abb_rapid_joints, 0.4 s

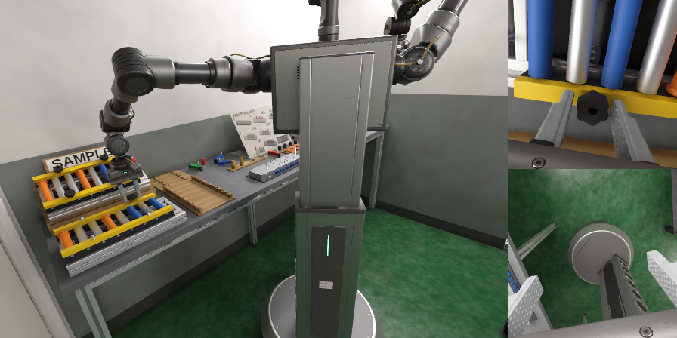R joints 169 34 -145 144 -45 37 -138, 316 -284 423, 0 0 -100, -62 -78 0, 110. L joints 77 135 -123 89 -48 10 92, -108 718 100, 0 0 -100, -74 67 0, 39. Torso joints 806. Base. Camera -872 95 525, 91 17 -38, 16 -99 -7
T_ROB_R: MoveAbsJ [169.3,34.1,-145.5,144.0,-44.7,37.4,-138.1], vmax, fine, tool0;
T_ROB_R: g_MoveTo 110.0;
T_ROB_L: MoveAbsJ [76.9,135.3,-123.0,88.7,-47.7,10.3,92.4], vmax, fine, tool0;
T_ROB_L: g_MoveTo 38.8;
Set_torso [806.4];
Set_base [0.0,0.0,0.0];

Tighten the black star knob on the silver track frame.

T_ROB_R: MoveAbsJ [169.2,34.0,-145.4,143.9,-44.7,37.4,-138.1], vmax, fine, tool0;
T_ROB_L: MoveAbsJ [77.4,135.4,-122.9,88.6,-48.2,10.0,95.8], vmax, fine, tool0;
T_ROB_L: g_MoveTo 0.0;
